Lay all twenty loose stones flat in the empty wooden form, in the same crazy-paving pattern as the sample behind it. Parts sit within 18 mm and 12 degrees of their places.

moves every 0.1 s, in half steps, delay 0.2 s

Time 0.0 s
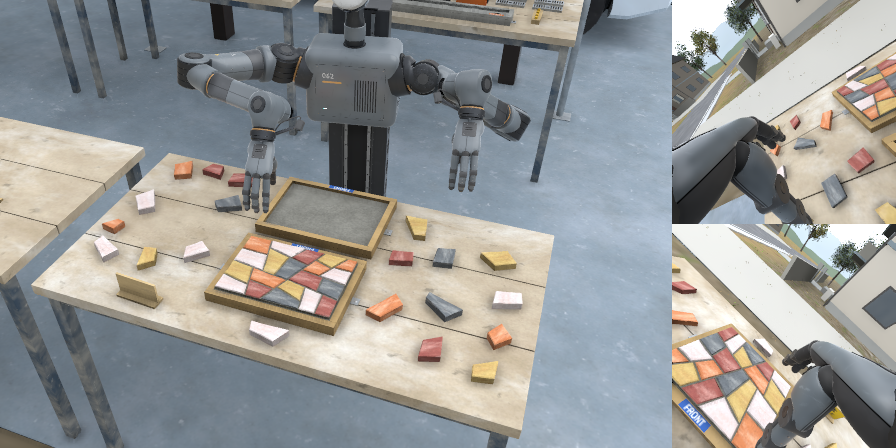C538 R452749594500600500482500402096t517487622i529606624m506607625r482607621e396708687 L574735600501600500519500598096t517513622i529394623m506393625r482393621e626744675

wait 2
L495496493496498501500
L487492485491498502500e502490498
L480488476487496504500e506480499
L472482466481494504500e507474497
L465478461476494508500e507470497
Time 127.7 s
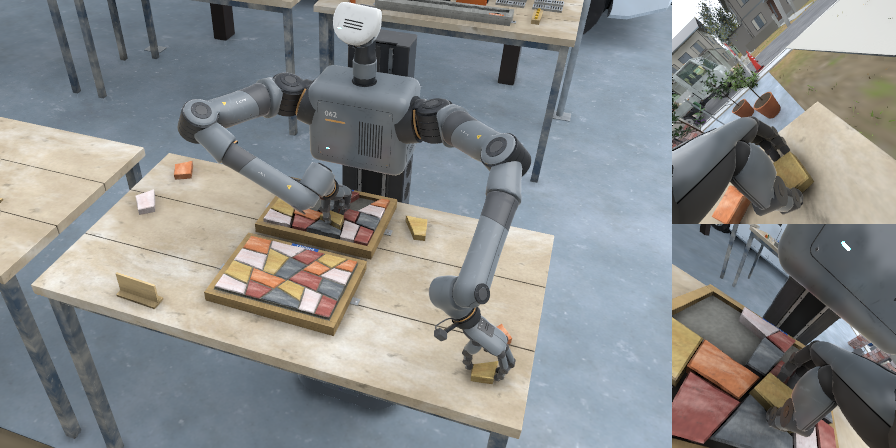C538 R495792628500600500552500585036t517519623i526572625m506572624r486543556e407713626 L580800494500600500407500536049t517488624i526422625m506422624r487459561e594706570

Rt501500500i500501500m500499500 L486476522500502500500t502483498r500499497
R500496500t501499500m500501500 L474458540500504500500
R500492502t500499500i500502500m500502500 L460446561500504500500
R493488503500496500500t500498500i500502500m500502500 L451444574500506500500r500499498e521454527
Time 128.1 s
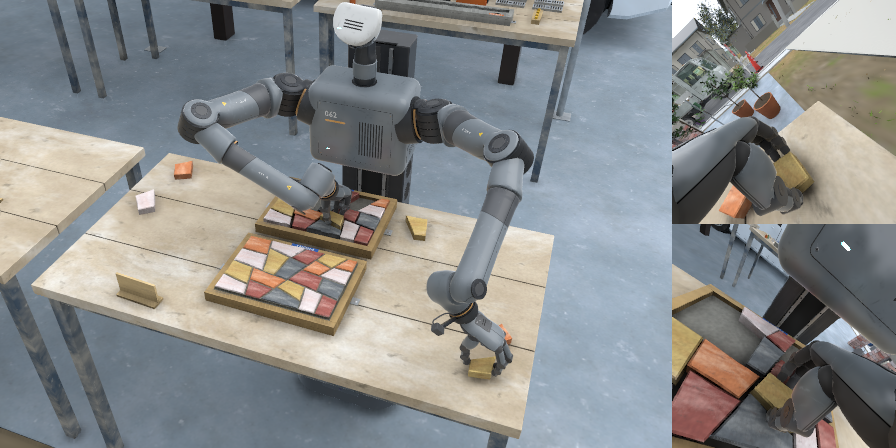C538 R495792627500600500552500585039t518517624i526573625m506573625r486543556e407713626 L577795498500600500407500538049t517488624i526422625m506422624r487459558e596702572

R481486502500490500500t500495500i501507500m500507500r500499503 L446446581500508500500
R463488501500482500500t499490500i501511500m500512500r500499505 L443460583502508500500
R445494500500474500500t499486500i501515500m500516500r500499505 L443480583502506500500
R433498499500468500500i501511500r500499505 L443494583502506498500
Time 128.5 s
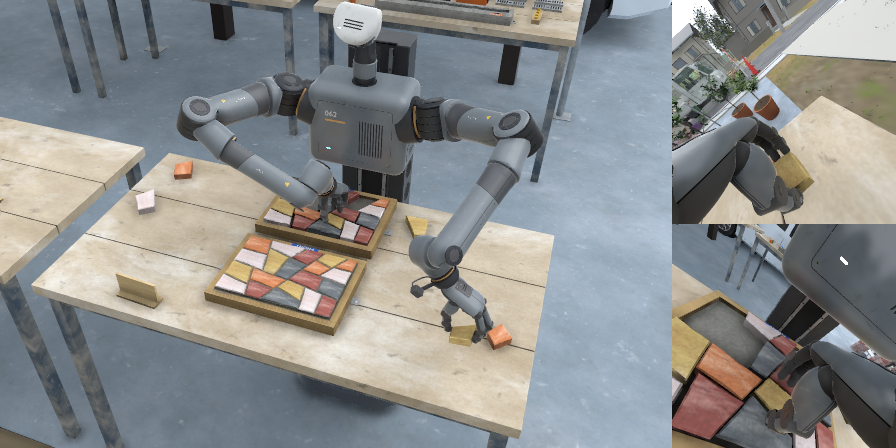C538 R492789628500600500548500588047t518514624i526578625m506578625r487542558e406712627 L567785513500600499409500542049t517488624i526422625m506422624r486458556e600695577

R425500500500464502500t500494500r500499505 L441498584502508498500
R423502499500462502500i500502500r500499504 L441498582500508500500
R423502499500462502500r500499503 L445500583500508500500
R423500499500462502500e486480530 L445498583502508500500e473488491
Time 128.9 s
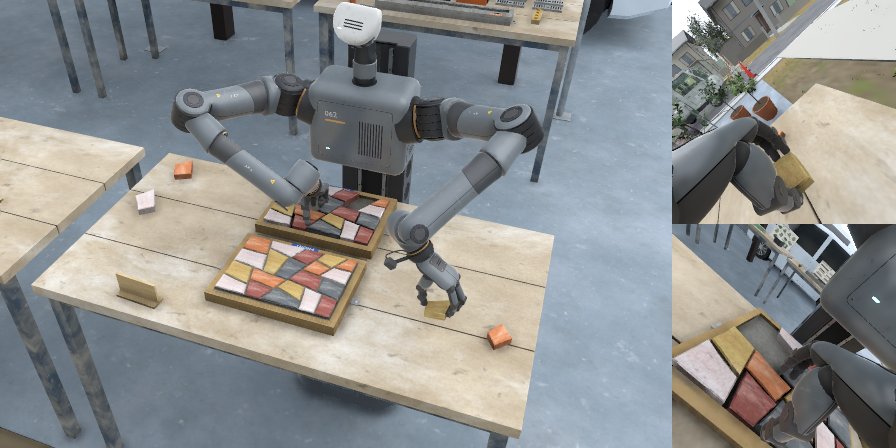C538 R475789627501600500521500598073t517501624i528591625m506592625r487541565e401709635 L553784534500600499412501548049t517488624i526422625m506422624r486458556e600691578

R425500500500462502500 L443498583502506500500e464484487
R423500499500462502500 L443498583502506500500
R423502499500462502500 L443498583500508500500
R422502501500462502500 L444498581500508500500
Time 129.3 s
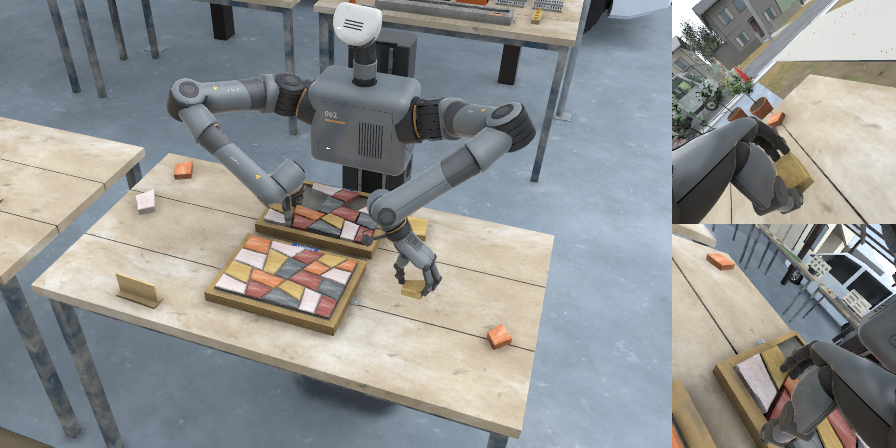C538 R461789627501600500496500600074t517501624i528591625m506592625r487540567e398706641 L543784550500600500414500552049t517488624i526422625m506422624r486458556e595689576

R422500501500462502500 L443500583502508500500
R425500500500462502500 L445500583502508500500
R423500499500462502500 L443498583500508502500
R423500499500462502500e493482546 L444498581500508500500e415500486
